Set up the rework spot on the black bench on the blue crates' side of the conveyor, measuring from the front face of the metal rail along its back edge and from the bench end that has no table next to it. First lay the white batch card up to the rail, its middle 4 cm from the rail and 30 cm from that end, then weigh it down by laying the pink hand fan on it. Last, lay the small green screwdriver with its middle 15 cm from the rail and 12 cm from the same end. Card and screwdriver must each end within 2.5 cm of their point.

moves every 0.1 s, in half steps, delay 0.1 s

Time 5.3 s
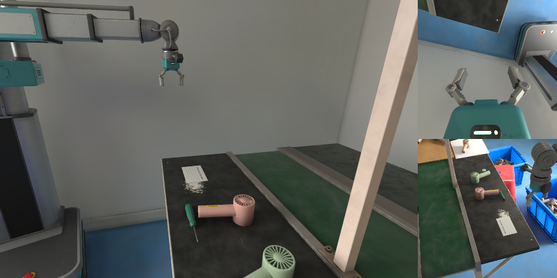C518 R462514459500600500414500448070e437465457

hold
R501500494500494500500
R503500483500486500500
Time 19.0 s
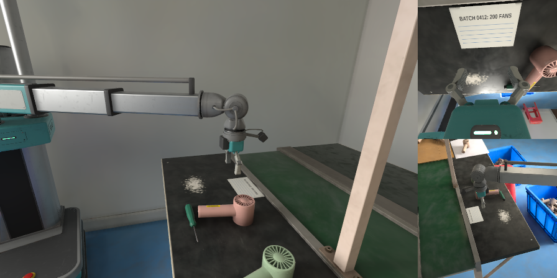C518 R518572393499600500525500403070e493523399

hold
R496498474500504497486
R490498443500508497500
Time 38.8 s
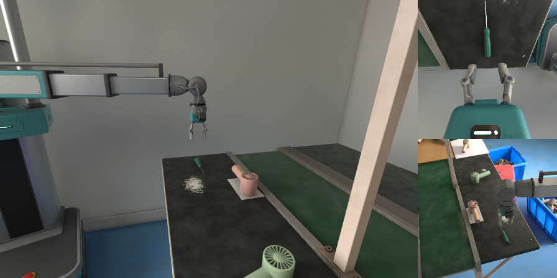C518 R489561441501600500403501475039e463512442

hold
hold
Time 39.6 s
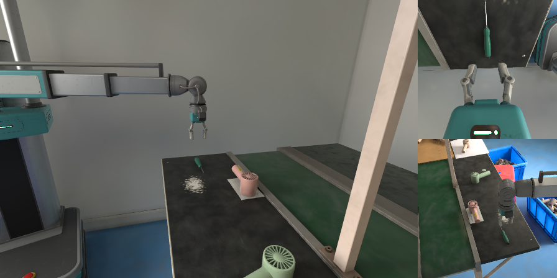C518 R489561441501600500403501475039e463512442

hold
hold
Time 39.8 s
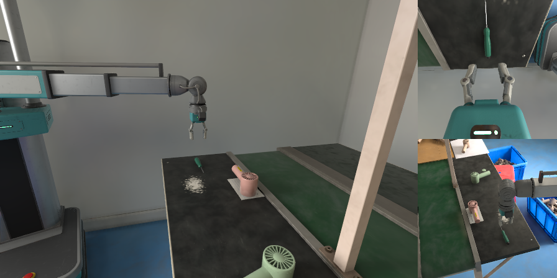C518 R489561441501600500403501475039e463512442

done
